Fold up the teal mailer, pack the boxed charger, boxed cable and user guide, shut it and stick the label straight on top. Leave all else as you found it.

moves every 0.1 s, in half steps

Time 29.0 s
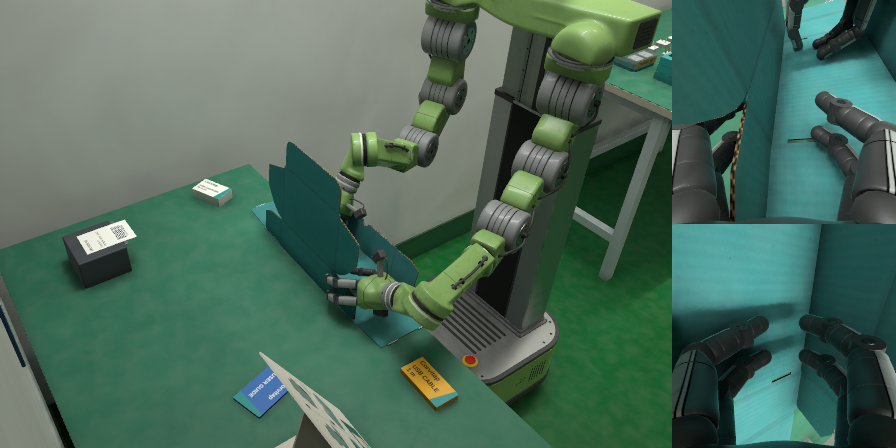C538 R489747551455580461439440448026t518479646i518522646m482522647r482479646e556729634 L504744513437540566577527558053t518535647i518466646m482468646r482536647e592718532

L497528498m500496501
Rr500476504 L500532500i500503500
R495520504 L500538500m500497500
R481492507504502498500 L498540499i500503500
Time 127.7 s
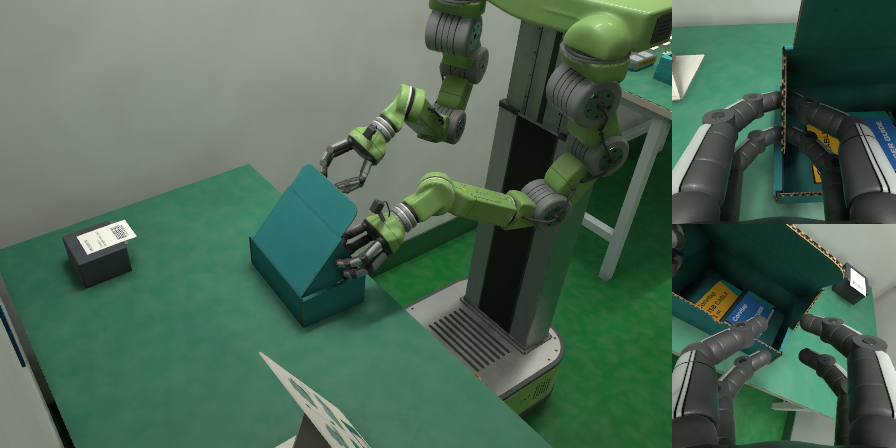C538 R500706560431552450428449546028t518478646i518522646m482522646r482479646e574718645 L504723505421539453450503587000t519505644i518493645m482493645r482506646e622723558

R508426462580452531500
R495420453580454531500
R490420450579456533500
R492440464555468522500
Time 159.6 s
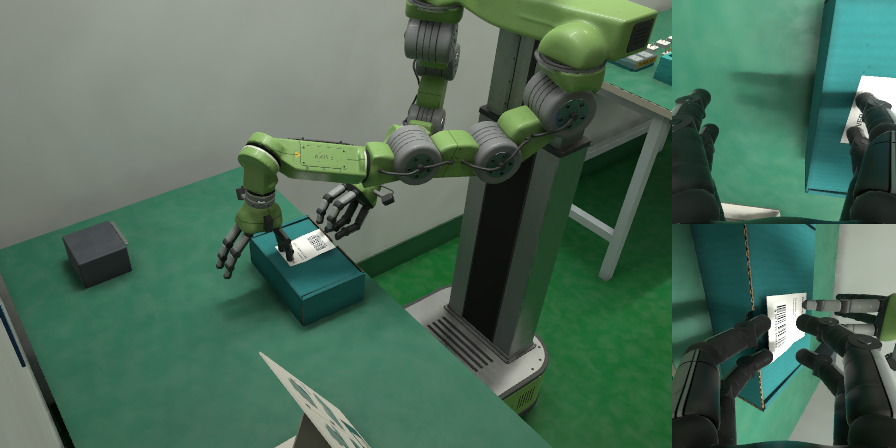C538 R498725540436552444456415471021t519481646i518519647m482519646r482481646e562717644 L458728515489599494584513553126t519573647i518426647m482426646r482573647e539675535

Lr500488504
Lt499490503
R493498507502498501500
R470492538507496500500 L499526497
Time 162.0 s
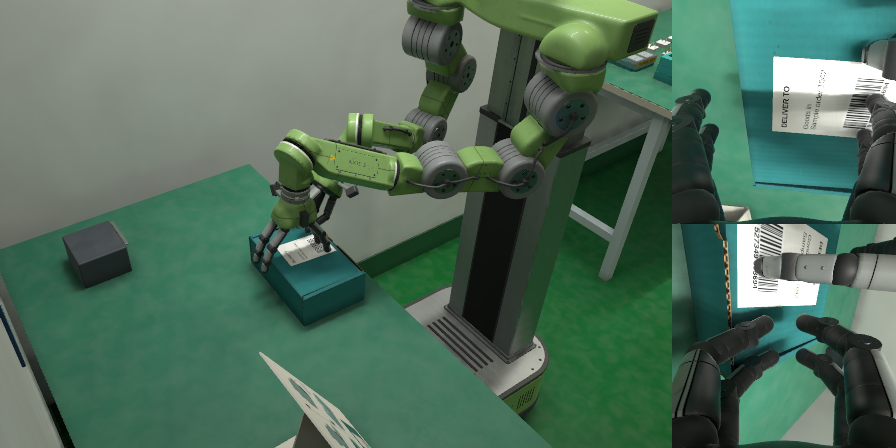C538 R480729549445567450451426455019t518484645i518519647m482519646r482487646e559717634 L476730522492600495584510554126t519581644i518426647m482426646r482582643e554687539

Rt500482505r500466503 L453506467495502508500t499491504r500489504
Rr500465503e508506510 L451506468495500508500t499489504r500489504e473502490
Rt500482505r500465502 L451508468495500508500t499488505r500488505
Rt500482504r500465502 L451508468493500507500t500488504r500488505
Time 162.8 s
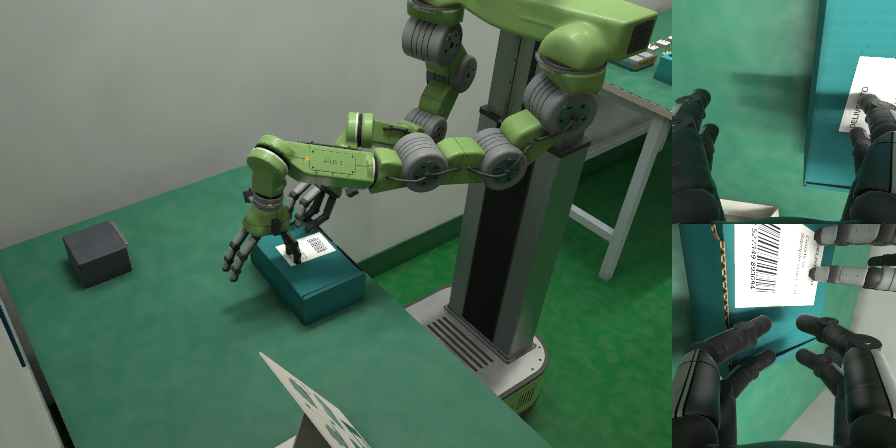C538 R480728549445567450451426455021t518482646i518519647m482519646r482483646e559717634 L462728512488599493584514553126t518575646i518426647m482426646r482576646e543679534

Rr500464502
R499540504t500479503i500504500m500503500r500460500 L498508496t501489504r500489504
R499528504t500472502i500509500m500509500r500453498 L508478495t501489504r500489504
R499514504t500465500i500514500m500514500r500448495 L524448496r500491503
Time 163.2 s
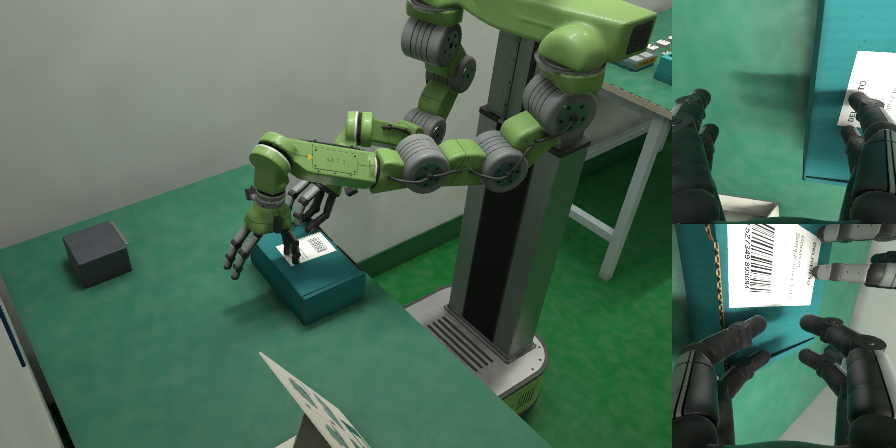C538 R479727548445567450451426455033t518475647i518524647m482524646r482475647e559716634 L463725512487599492584516553124t519566650i518426647m482426646r482566649e544679534

R503504507t501460498i500517500m500517501r500447493 L552440493493498510500t500502499r500502499
R511496512t501459495i500516499m500516500r500449491 L579452489491498513500t500508497r500507497
R518490516t500464495i500511500m500511500r500456492 L595464486490500515500t500508497r500508497
R524486518499500502500i500506500 L600470482490500512500t500505498r500506498
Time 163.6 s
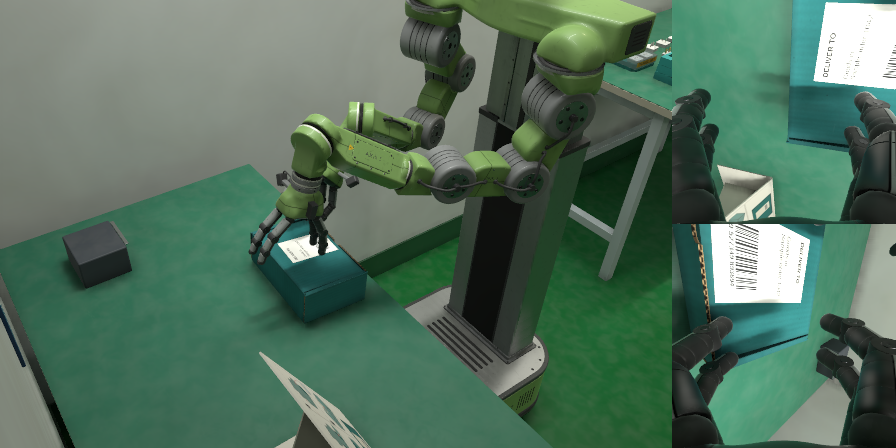C538 R481721549445567450450426455083t519442644i518541647m482541647r482442643e558715633 L480715509476596486581528551126t519572647i518426647m482426646r482572647e559687536

R531482522492500509500t500500502i500496500m500496500r500506503 L601476480491500511500
R536476528485500519500t500523503i500483498m500483498r500532502 L600476479492500512500
R546464532480500523500t500539501i500468493m500468493r500553497 L600476479492500512500
R554460535480500523500t500537495i500463487m500463487r500552488 L601476480490498512500
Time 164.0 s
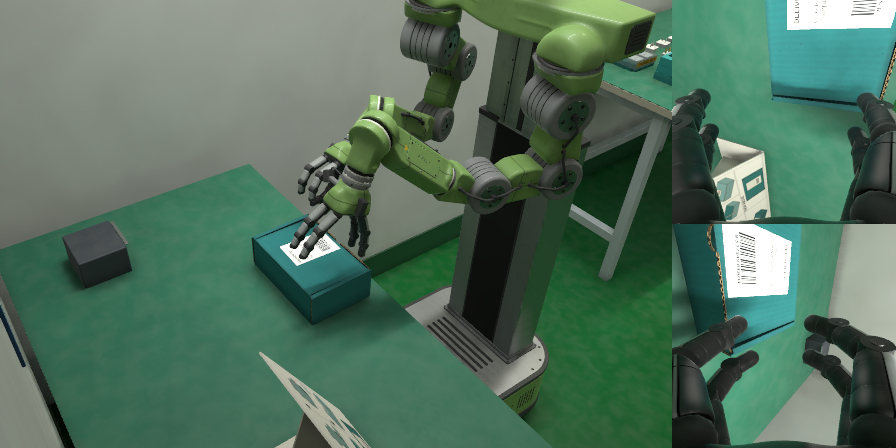C538 R489715555438555444460416463037t519467646i518519643m482519643r482475643e567716645 L500710504466592480578539549126t519574646i518426647m482426646r482574647e579695539

R555458533481500521500t500497501i500517502m500517502r500491502 L601476480490498512500
R550462530482500520500t500484502 L591478481493500510500
R528478519488500511500 L555488488497500505500
L519498496
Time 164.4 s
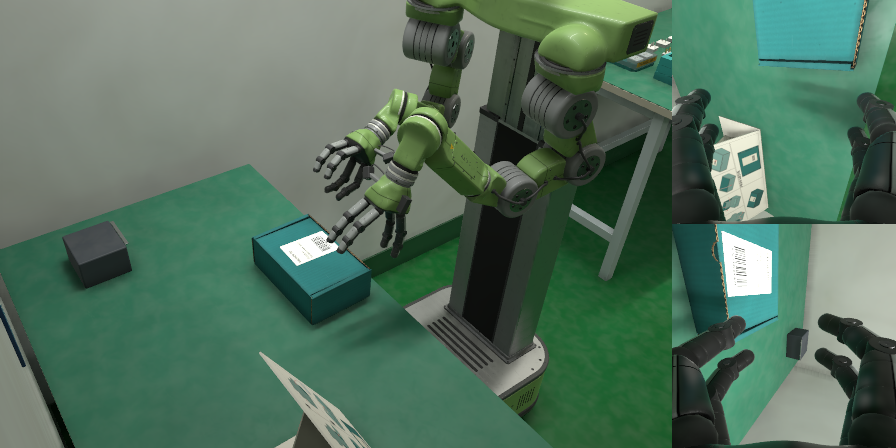C538 R497708560433542439469409472067t519458647i518540647m482540647r482460647e573714659 L515706501459588475574547547126t519574646i518426647m482426646r482574647e594700542

R500500500499500502500t500499500
hold
hold
R502500501
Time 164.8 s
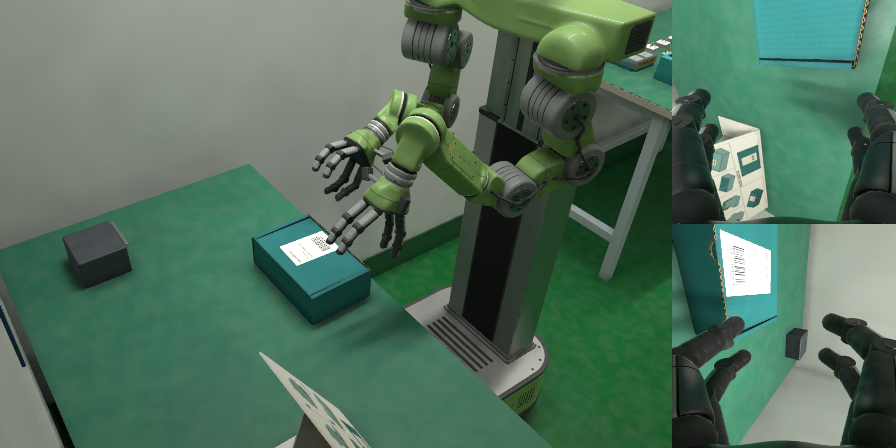C538 R497708560433541438470409472069t519457647i518542647m482542647r482458647e573714660 L515706501460588475575547548126t519574646i518426647m482426646r482574647e594700542

hold
hold
L502502501
hold
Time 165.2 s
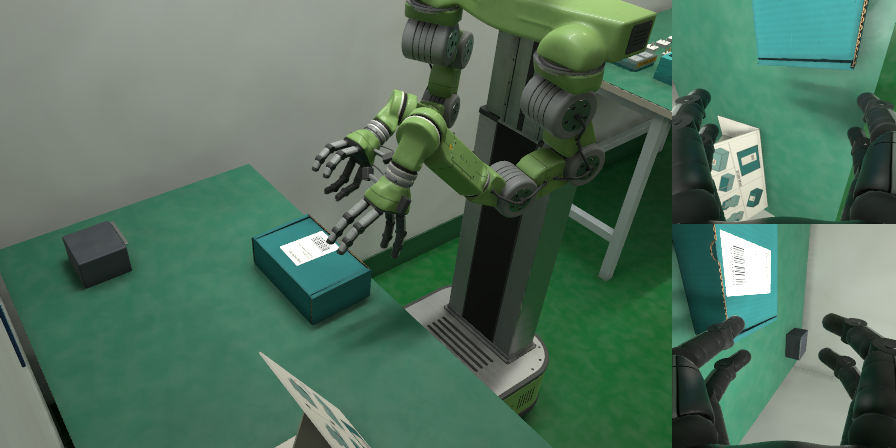C538 R497708560433541438470409472069t519457647i518542647m482542647r482458647e573714660 L515707501461588475575547548126t519574646i518426647m482426646r482574647e594700542

hold
hold
hold
hold
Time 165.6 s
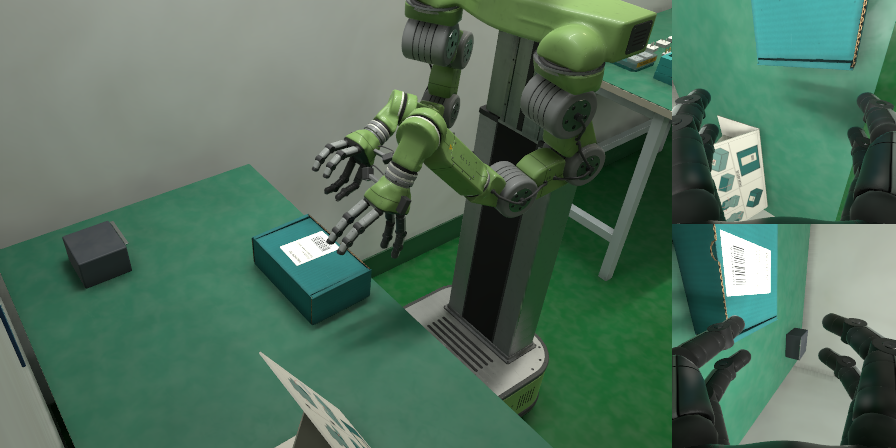C538 R497708560433541438470409472069t519457647i518542647m482542647r482458647e573714660 L515707501460588475575547548126t519574646i518426647m482426646r482574647e594700542

hold
hold
hold
hold
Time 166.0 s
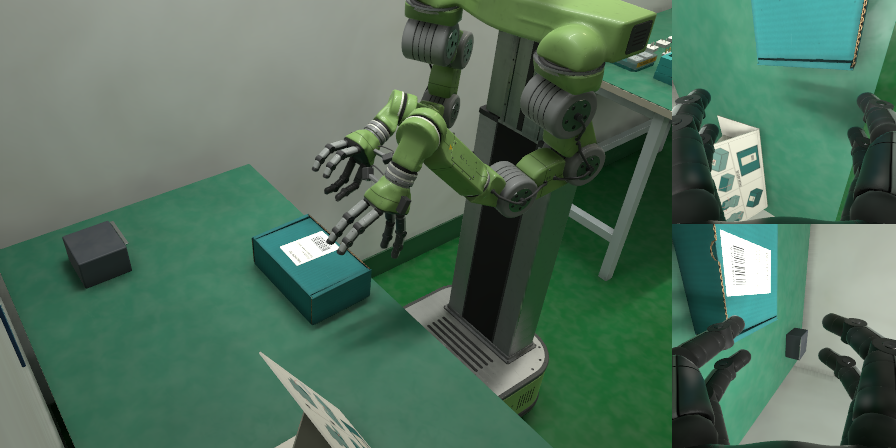C538 R497708560433541438470409472069t519457647i518542647m482542647r482458647e573714660 L515707501461588475575547548126t519574646i518426647m482426646r482574647e594700542

done
